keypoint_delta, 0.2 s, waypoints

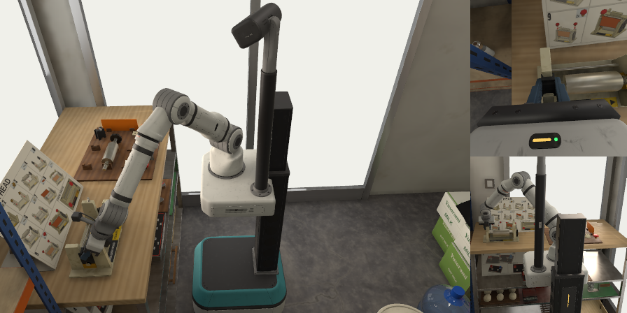R -488 1005 752, -57 82 -3, -6 -1 100, 24. Base. Camera 1099, 0 62 78, 100 -1 0

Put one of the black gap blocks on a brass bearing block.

R500504500498500524501501476 B500500500
